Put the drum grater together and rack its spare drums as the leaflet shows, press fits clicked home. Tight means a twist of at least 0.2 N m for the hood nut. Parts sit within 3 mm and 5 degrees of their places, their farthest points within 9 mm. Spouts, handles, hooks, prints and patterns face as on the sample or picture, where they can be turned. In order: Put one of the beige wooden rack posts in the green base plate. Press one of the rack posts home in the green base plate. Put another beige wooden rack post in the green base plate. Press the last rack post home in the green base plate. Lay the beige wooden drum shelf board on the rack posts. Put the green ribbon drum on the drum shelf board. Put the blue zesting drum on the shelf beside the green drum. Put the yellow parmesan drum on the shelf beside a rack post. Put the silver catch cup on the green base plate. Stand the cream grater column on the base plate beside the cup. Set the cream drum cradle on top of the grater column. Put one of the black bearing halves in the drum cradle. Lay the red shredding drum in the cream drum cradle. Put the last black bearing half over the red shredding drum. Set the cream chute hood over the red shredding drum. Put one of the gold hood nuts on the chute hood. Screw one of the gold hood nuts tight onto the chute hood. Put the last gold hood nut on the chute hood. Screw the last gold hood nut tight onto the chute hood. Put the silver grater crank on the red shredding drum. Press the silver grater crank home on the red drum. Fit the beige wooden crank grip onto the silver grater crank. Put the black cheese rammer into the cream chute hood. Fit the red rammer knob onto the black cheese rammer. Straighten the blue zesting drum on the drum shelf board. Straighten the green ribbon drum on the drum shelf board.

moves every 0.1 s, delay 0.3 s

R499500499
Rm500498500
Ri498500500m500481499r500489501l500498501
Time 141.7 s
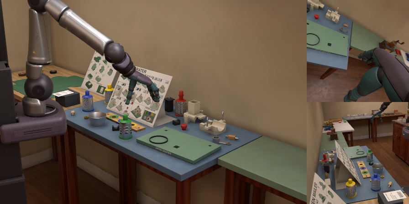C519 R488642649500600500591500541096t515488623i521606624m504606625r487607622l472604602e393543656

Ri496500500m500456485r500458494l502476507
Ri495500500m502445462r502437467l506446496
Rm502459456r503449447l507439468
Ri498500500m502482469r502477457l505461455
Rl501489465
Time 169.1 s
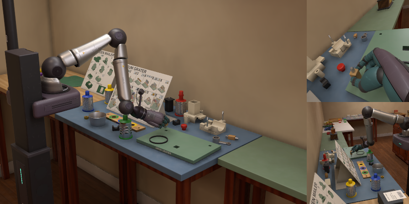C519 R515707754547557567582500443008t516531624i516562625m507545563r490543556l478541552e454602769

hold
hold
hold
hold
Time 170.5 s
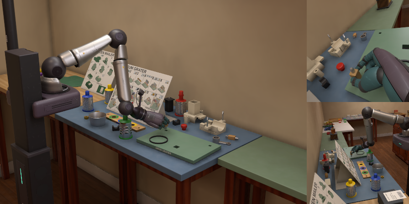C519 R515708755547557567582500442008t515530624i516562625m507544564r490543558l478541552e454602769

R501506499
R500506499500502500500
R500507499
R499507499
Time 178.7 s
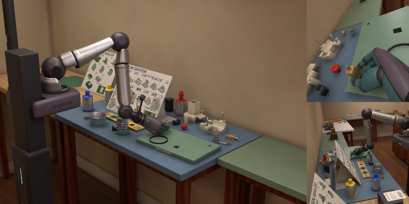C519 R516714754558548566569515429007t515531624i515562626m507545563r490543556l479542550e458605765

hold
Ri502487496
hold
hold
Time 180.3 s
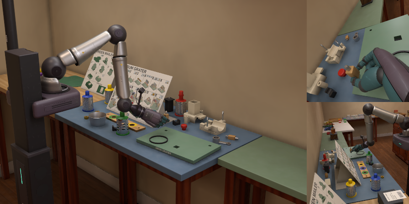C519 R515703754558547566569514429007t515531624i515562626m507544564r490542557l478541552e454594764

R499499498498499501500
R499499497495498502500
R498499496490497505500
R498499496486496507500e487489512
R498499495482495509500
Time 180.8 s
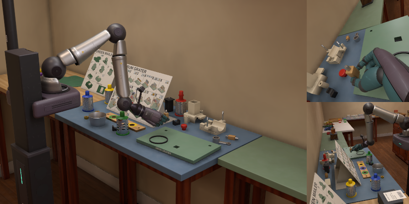C519 R515703754558548566569514429007t515531624i515562626m507544565r490542557l478541552e453593764

R498499495480494511500
R498500494478494511500
R498499494478493511500
R497500494478493511500
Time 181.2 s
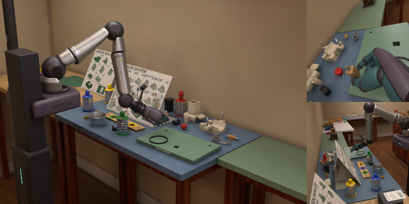C519 R515703753550562560572509431007t515531624i515562626m507544565r490542557l478541552e449589768

R497500495478493512500
R497501494478494512500
R498500495478494511500
R498500495478493511500
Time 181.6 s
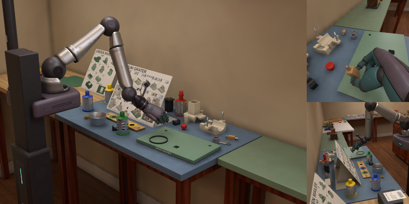C519 R514704751537581545576502435007t515531624i515562626m507544565r490542557l478541552e443586773

R498501496478493511500
R498501496478493511500
R498502495478494511500
R498502495478494511500t500507498
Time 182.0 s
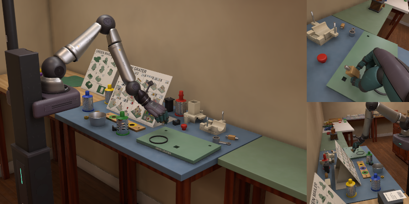C519 R512705748522594526581497441007t515531624i515562626m507544565r490542557l478541552e438585779

R498503495478494512500
R498502496478493512500
R498503495478493512500i501493498r500500501
R497503495478493511500
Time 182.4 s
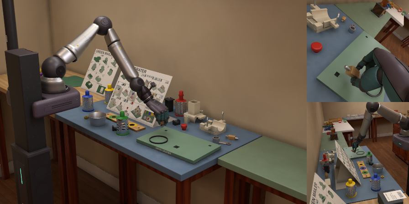C519 R511706746509600503586494449007t515531624i515562626m507544565r490542557l478541552e434589786

R497504495478494511500
R497505496479494510500e495521515
R498507496481494509500
R498511497485495507500
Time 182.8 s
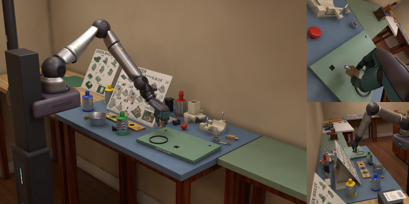C519 R510707744496598478590494457007t515531624i515562626m507544565r490542558l478541552e431595792

R499514497490497505500
R499513498
R499511499
R499506499
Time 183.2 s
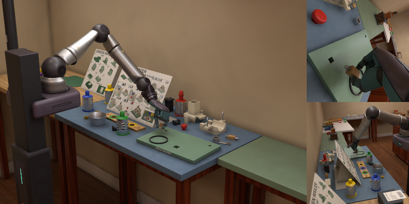C519 R509710742488590458593495464007t515531624i515562626m507544565r490542558l478541552e431602796

R499503499500500500500
hold
hold
hold
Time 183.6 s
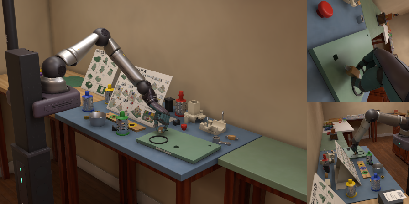C519 R509713742487589455593496465007t515531624i515562626m507544565r490542558l478541552e431605796

R500501499
R500503499
R500505499501500499500
R499506499
R499507499
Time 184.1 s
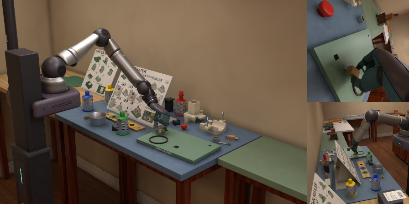C519 R509714742487589455594496465007t515531624i515562626m507544565r490542558l478541552e431605796

R499507499501500499500
R500506499
R500504499501500499500
R499499499500500500500
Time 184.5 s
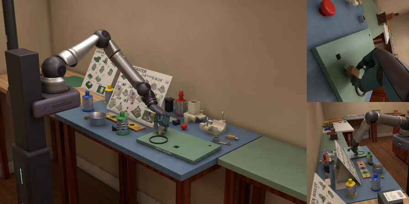C519 R509716742488589456593495465007t515531624i515562626m507544565r490542558l478541552e431608797

R499499499t501508498i501492498r500500499
Rm500501500
Rm500501499l500500499
Rr500500499
hold
Rt501507498
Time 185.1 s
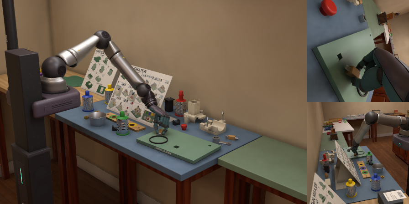C519 R509717742488589456593495465007t515531624i515562626m507544564r490542558l478541552e431608797

Rt500503499i500497499
Rt500499500i500501500
Rt500497500i500503500
Rt500496500i500504500
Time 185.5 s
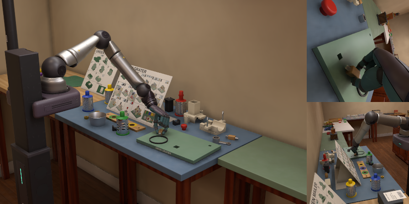C519 R509717742488589456593495465008t515531624i515562626m507545564r490542557l478541552e431608797

Rt500491500i500509499m500500502r500499502l501499502
Rt500494500i500507499m500501504r500497504l501497503
Ri500504500m500498508r500499506l501499505
Rm499499508r500499505
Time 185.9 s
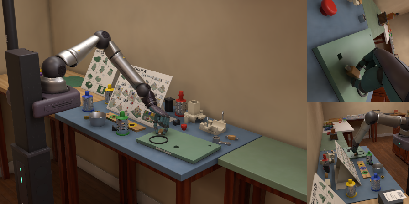C519 R509717742488589456593495465013t515527624i515566626m507545564r490542557l478541552e431608797

Rr500500502l500500502
Rr500500502l500500502
R500500501500498501500m500500501r500500502
R500500503498497502500m500500501l500500502
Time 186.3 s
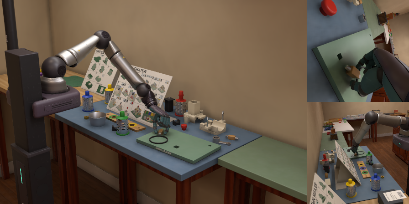C519 R509717742488589456593495465020t515522624i515572626m506543572r490540563l479539557e431608797

R501500507495494504500r500500502l500500502
R502501511492491505500
R502501513491490506500
R501501511492491505500
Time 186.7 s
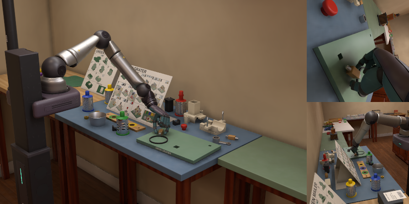C519 R509717742488589455594496467021t515522624i515572626m506544574r490540565l478539559e431608797

R501500507495494504500
R500500502
hold
hold
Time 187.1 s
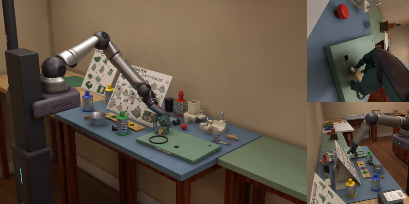C519 R510717746488583446597499477021t515522624i515572626m506544574r490540566l478539560e430610799

Rt501502501i500497500
Rt501504501i500494500
Rt500505500i500494500
Rt500506500i500494500
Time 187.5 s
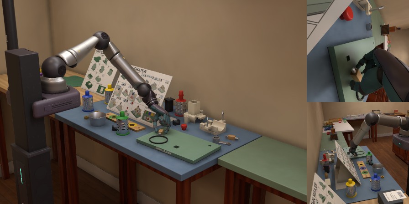C519 R510717746487582445598500479020t515523624i515571626m506544574r490540566l478539560e430610799

Rt500506500i500494500
Rt500505500i500494500
Rt500505500i501493500
Rt500504499i500495499
